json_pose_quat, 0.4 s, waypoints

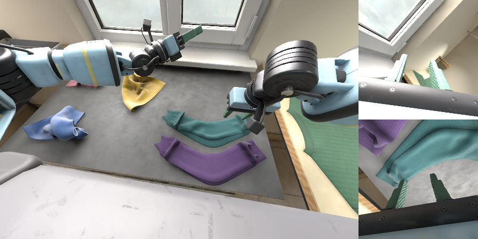R 485 -142 257, 23 4 -97, -3 100 3, 49. L 697 28 407, 61 -76 22, -73 -44 53, 46. Base. Head 9 57. Camera 228 10 589, 53 8 -84, 15 -99 0
{"right": {"position": [0.485, -0.142, 0.257], "rotation": [0.116, -0.011, 0.993, 0.017], "gripper": 0.049}, "left": {"position": [0.697, 0.028, 0.407], "rotation": [0.520, 0.618, -0.101, 0.581], "gripper": 0.046}, "base": [0.000, 0.000, 0.000], "head": [0.149, 1.001]}

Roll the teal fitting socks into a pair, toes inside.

{"right": {"position": [0.479, -0.110, 0.255], "rotation": [0.082, 0.043, 0.996, 0.010], "gripper": 0.052}, "left": {"position": [0.689, 0.025, 0.416], "rotation": [0.276, 0.508, -0.331, 0.746], "gripper": 0.049}, "head": [0.150, 1.000]}
